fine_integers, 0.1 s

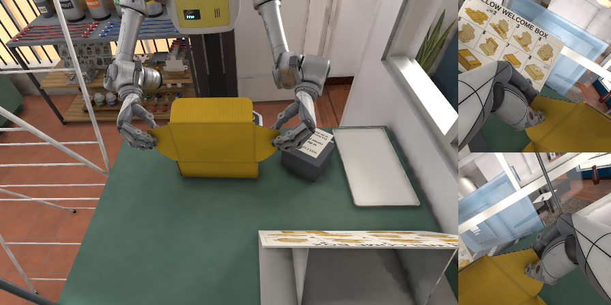R 784 -86 175, 49 74 -47, 84 -55 1, 6, tips 16 34 134, 25 57 136, 7 56 136, -12 63 131. L 800 242 174, 40 -79 -47, -89 -46 0, 7, tips 16 -36 135, 25 -60 136, 7 -57 136, -11 -64 132. Base. Camera 1301 173 690, -66 -7 -75, -3 100 -7
78437,-8579,17464,-20548,-11242,-12488,606,1587,3435,13432,2479,5699,13594,675,5622,13632,-1173,6288,13090,79991,24173,17445,19705,-12063,11903,672,1604,-3555,13459,2477,-6002,13557,675,-5693,13608,-1113,-6440,13168,0,0,0

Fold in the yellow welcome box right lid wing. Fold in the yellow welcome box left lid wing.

78114,-8424,17448,-20765,-11003,-12600,0,1687,4635,13132,2379,5399,13394,675,5322,13432,-1170,6280,13083,79635,24102,17417,19993,-11756,12064,298,1604,-3655,13459,2477,-5502,13557,675,-5793,13508,-1111,-6403,13158,4,-2,1
